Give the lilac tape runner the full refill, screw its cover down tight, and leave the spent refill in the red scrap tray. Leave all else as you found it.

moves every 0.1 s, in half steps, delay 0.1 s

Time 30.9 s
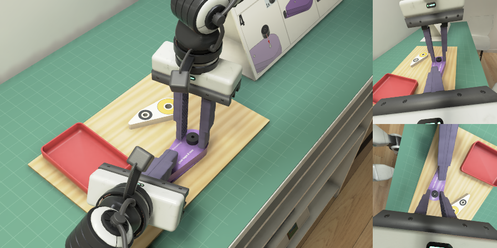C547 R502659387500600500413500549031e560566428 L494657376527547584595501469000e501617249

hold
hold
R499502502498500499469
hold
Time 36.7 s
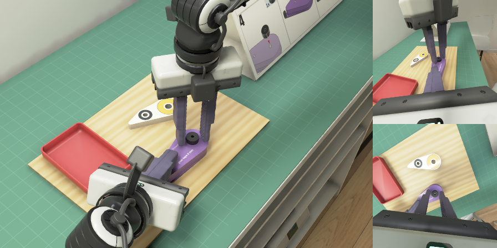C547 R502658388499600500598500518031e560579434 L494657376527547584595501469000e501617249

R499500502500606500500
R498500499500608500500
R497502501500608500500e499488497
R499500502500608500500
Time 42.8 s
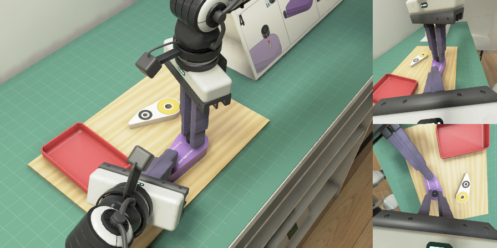C547 R502658388500600500450500587020e560583435 L494657377527547584595501469000e501617250

R498500499500500500500
hold
hold
hold
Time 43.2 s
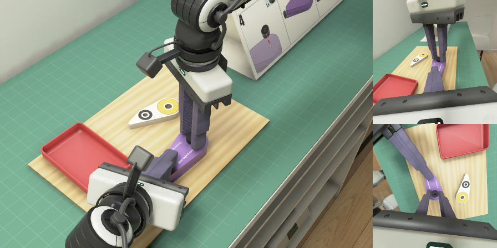C547 R502658387500600500450500587028e560583435 L494657377527547584595501469000e501617250

R501502503500524500500
R499502502500570500500
R499502502498600499500
R499502502498606499500e501490498
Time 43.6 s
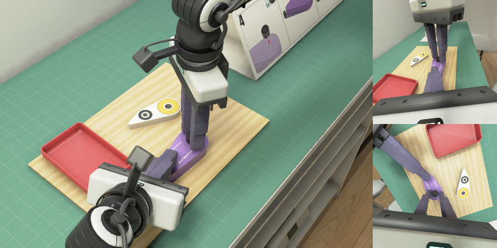C547 R502658387499600500464500593031e561583435 L494657377527546584595501469000e501617250

R499502502500608500500
R497500501500608500500
R500502500498608499500e499490497
R500502500498608499500
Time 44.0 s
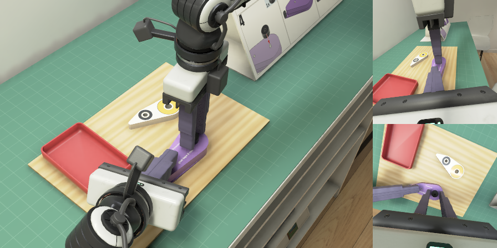C547 R502658388499600500553500585031e561581434 L494657377527546584595501469000e501617250

R497502501500608500500
R497502501500608500500
R499502502500606500500e500486496
R499502502500606500500
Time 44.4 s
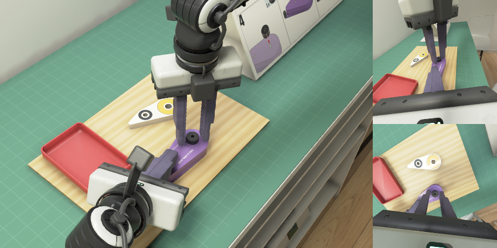C547 R502658388500600500596500527031e560579434 L494657377527547584595501469000e501617250

R498500499500608500500
R500502500500608500500
R499502502500608500500e500486496
R499500502500608500500
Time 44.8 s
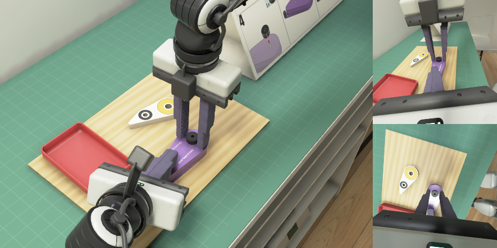C547 R502658387500600501579500439031e560577433 L494657377527546584595501469000e501617250

R497500501500608500500
R499502502500608500500
R499502502500608500500e502486497
R500502500499608502500
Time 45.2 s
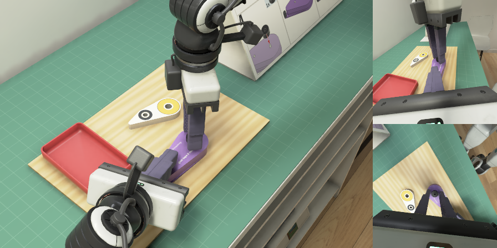C547 R502658388500600501508501400031e560575432 L494657377527546584595501469000e501617250

R498502499500608500500
R499502502500608500500
R499502502500608500500e500482493
R499500502500608500500
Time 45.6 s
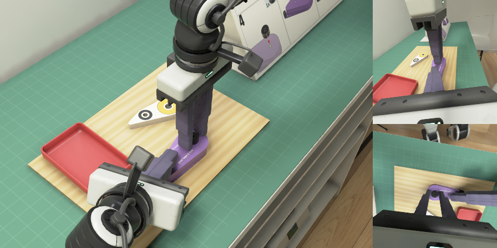C547 R502658388500600500431500427031e560572431 L494657377527546584595501469000e501617250

R497500501500606500500
R497502501500606500500
R499502502500608500500e499482490
R500502500498608499500
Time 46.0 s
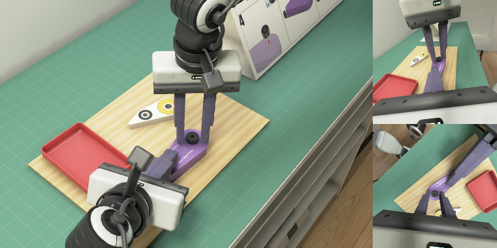C547 R502658388500600500400500501031e560568430 L494657377527546584595501469000e501617250

R498500499498582499500
R499502502500538500500
R499502502500510500500
hold
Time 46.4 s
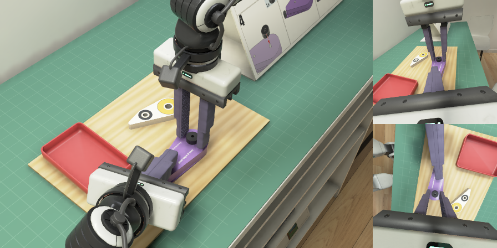C547 R502658388500600500418500557031e561566428 L494657377527546584595501469000e501617250

R497502501500500500469
hold
hold
hold
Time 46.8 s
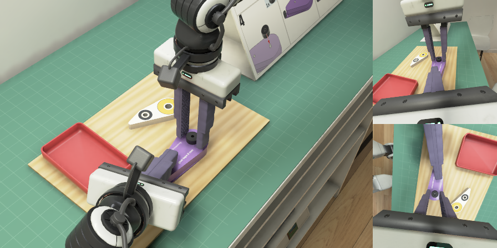C547 R502658387500600500418500557025e560566428 L494657377527546584595501469000e501617250

hold
hold
R499500502500474500500
R499500502500430500500
R499500502500402500500e500512504
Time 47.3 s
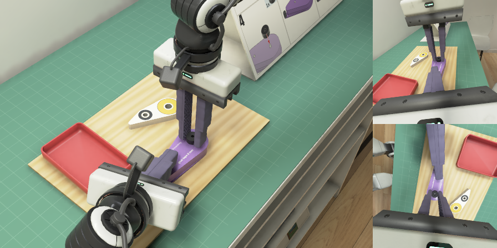C547 R502658387500600500414500550021e561566428 L494657377527546584595501469000e501617250

R499500502500394500500
R499500502500392500500
R499500502500392500500
R499500502500392500500
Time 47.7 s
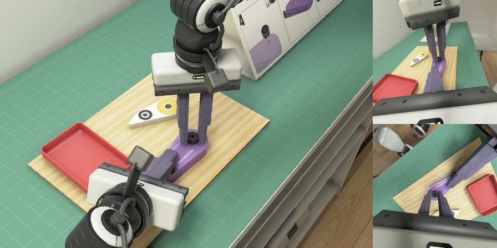C547 R502658387500600500401500484021e561570430 L494657377527546584595501469000e501617250

R499500502502392501500e500510504
R499500502500394500500
R499500502500392500500
R499500502500392500500e501508503
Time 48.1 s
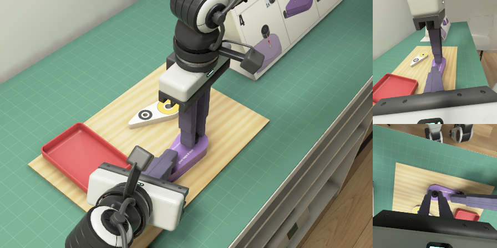C547 R502658388500600500446500416021e560573432 L494657377527547584595501469000e501617250

R497500501500392500500
R497500501500392500500
R497500501500392500500
R497500501499392502500e502506504
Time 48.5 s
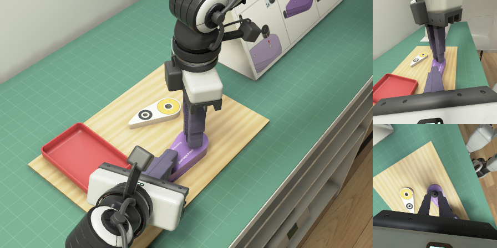C547 R502658388501600500535500406021e560576432 L494657377527546584595501469000e501617250

R498500499499392502500
R498500499500392500500
R498500499500392500500
R498500499500394500500e502506504
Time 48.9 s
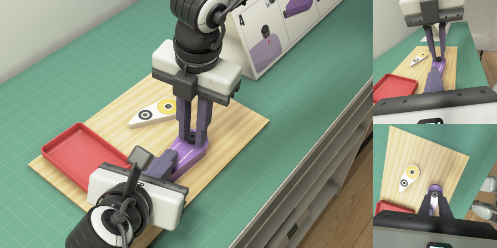C547 R502658388500600500589500454021e560578433 L494657377527547584595501469000e501617250

R498500499500394500500
R498500499500392500500
R500500500499392502500e504508505
R500500500499392502500
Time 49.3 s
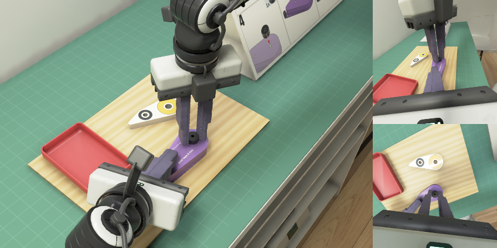C547 R502658388500600501594500534021e560580434 L494657377527547584595501469000e501617250

R500500500500392500500
R500500500500392500500e500502500
R500502500501392498500
R500502500501392498500
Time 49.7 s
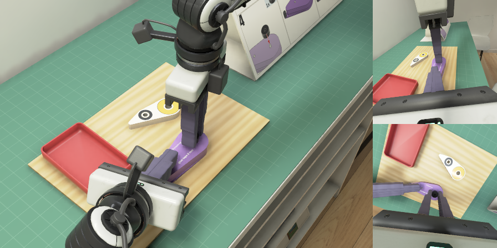C547 R502658388499600500528500596021e561581435 L494657377527546584595501469000e501617250

R499502502498392499500
R499500502498418499500
R499496502500462500500
R499494502
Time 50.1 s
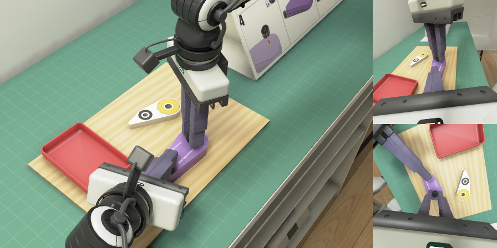C547 R502658388500600499459501591021e561584435 L494657377527546584595501469000e501617250

R497492501
hold
R499498502
R499500502
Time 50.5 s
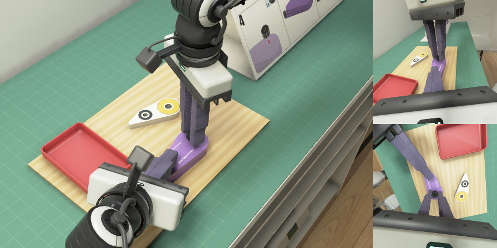C547 R502656387500600499451500587021e561583435 L494657377527546584595501469000e501617250

hold
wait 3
R497504501
hold
hold
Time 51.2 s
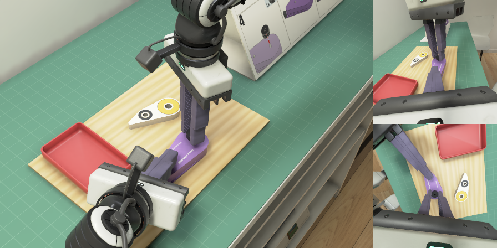C547 R502656387500600499451500587021e561583435 L494657377527546584595501469000e501617250

hold
R502500504500518500500 L502510497
R508500505500540500500e508490503 L502492494
R513500509500564500500e511488505 L499474490
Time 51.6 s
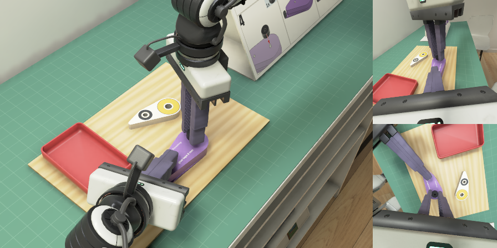C547 R502656388500600500456500590021e561583435 L494657376527547584595501469000e500616249

R516496508500584500500e513490506 L493458481
R518496509498594499500 L485462457
R520498510499596497500 L480468435
R521498509501598498500 L475470424
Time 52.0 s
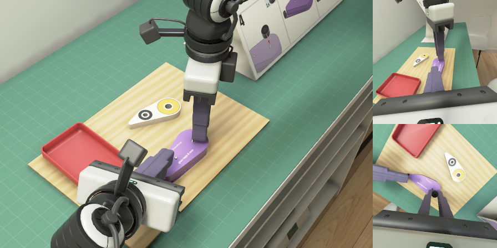C547 R506656390499600500515500599021e564581437 L492650371527549583595500469000e500611245

R520498510500598500500e519488507 L475472424
R520498510500596500500 L483480441
R520498510500596500500 L488488464
R518498512500598500500 L494496484
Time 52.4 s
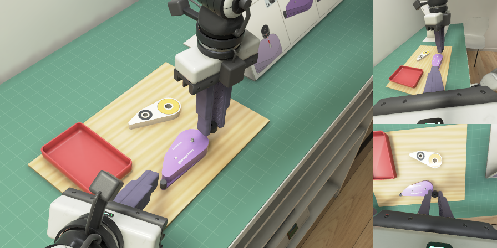C547 R511655392500600500584500555021e569579439 L487644354527549583595500469000e502609232

R520498510498598499500
R520498510498598499500e521494509 L500500500
R520500510500596500500e520488506
R516502508500590500500
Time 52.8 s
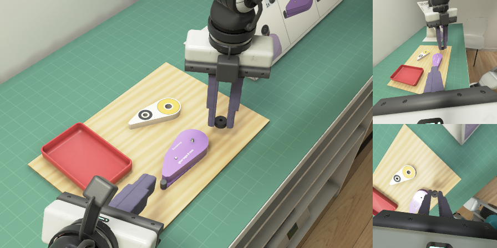C547 R515655395500600500598500482021e573579441 L487643353527549583595500469000e503609230

R511508505500578500500
R508524505501548498500
R507536504501518498500
R503538502500504500500
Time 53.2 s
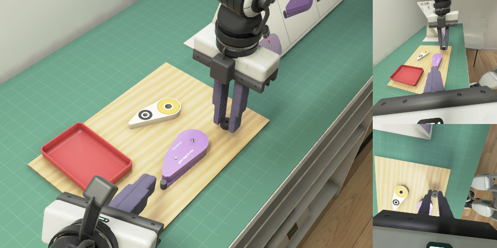C547 R517657396500600500580500440021e576579442 L487643353527549583595500469000e503609230

R502534501
R500520500499500502500
hold
hold
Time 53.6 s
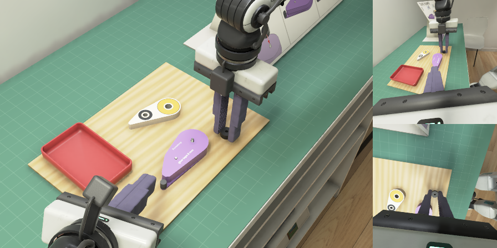C547 R518664396500600500579500438021e575582443 L487643353527549583595500469000e503609230

R500500500500500500513
hold
hold
hold
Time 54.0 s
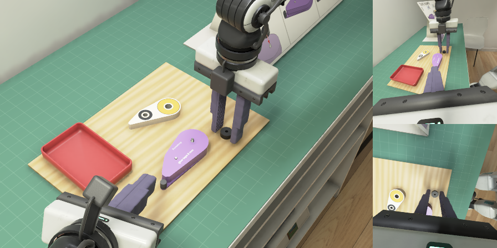C547 R518664396500600500579500438034e575582443 L487643353527549583595500469000e503609230

R498492499
R498478499
R498464499
R497456498
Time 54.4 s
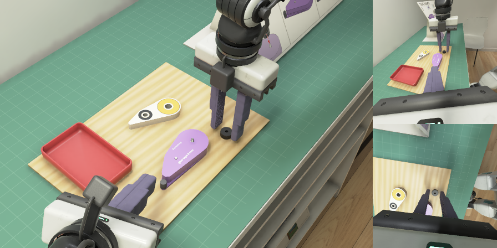C547 R518660396500600500579500439034e576581442 L487643353527549583595500469000e503609230

R482460491
R459476478
R441490469501500498536e441482467
R436500463e435486461
